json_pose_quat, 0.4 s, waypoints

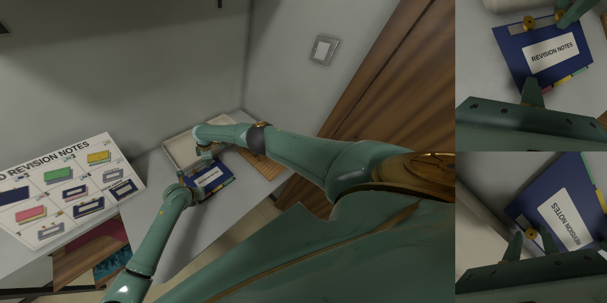R 561 -189 44, -1 0 -100, -95 31 1, 37. L 435 -80 37, 36 -37 -86, -46 -87 18, 0. Base. Head -31 50. Camera 109 -39 682, 55 -33 -77, -51 -86 0
{"right": {"position": [0.561, -0.189, 0.044], "rotation": [0.002, 0.589, -0.808, -0.002], "gripper": 0.037}, "left": {"position": [0.435, -0.080, 0.037], "rotation": [0.146, 0.940, -0.212, 0.222], "gripper": 0.000}, "base": [0.000, 0.000, 0.000], "head": [-0.537, 0.872]}

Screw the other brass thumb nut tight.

{"right": {"position": [0.561, -0.189, 0.043], "rotation": [0.003, 0.850, -0.527, -0.001]}, "left": {"position": [0.435, -0.078, 0.033], "rotation": [0.144, 0.941, -0.213, 0.219]}}
